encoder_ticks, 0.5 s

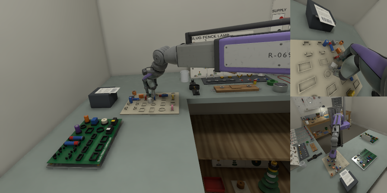R joints 27 86 126 -9 -49 15, 687 -328 50, 0 0 -100, 79 -62 0, 10, tips 15 27 122, 15 68 123, 6 36 86, -9 31 78, -18 32 70. Torso joints 649. Base. Camera 380 432 376, 37 -85 -38, -93 -36 -10
2352,3021,126,1947,1485,2217,10,15,27,122,15,68,123,6,36,86,-9,31,78,-18,32,70,649,0,0,2048

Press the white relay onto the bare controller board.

2351,3000,128,1944,1506,2223,2,15,33,122,16,62,122,6,36,87,-9,31,79,-17,32,71,649,0,0,2048
